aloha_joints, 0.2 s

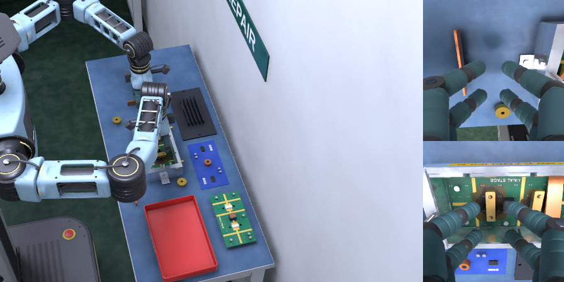R joints 91 21 -94 93 90 -86 -19, 469 -32 862, 2 0 -100, -1 100 0, 27, tips 18 -22 131, 19 21 131, -19 21 131, -19 -21 132. L joints 87 48 -89 107 -91 86 -31, 460 162 858, 0 -6 -100, 0 -100 6, 16, tips 19 16 131, 19 -16 131, -19 -15 130, -19 15 131. Torso joints 608. Base. Camera 254 -1244 2349, 19 61 -77, 96 -26 3
[1.520, 0.837, -1.561, 1.863, -1.586, 1.498, -0.545, 0.14, 0.019, 0.016, 0.131, 0.019, -0.016, 0.131, -0.019, -0.015, 0.130, -0.019, 0.015, 0.131, 1.596, 0.374, -1.638, 1.616, 1.566, -1.503, -0.336, 0.24, 0.018, -0.022, 0.131, 0.019, 0.021, 0.131, -0.019, 0.021, 0.131, -0.019, -0.021, 0.132, 0.608, 0.000, 0.000, 0.000]

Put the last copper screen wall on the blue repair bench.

[1.512, 0.975, -1.466, 1.920, -1.448, 1.430, -0.628, 0.15, 0.019, 0.016, 0.131, 0.019, -0.016, 0.131, -0.019, -0.016, 0.130, -0.019, 0.015, 0.131, 1.628, 0.327, -1.633, 1.618, 1.509, -1.490, -0.273, 0.24, 0.018, -0.022, 0.131, 0.019, 0.021, 0.131, -0.019, 0.021, 0.131, -0.019, -0.021, 0.132, 0.608, 0.000, 0.000, 0.000]
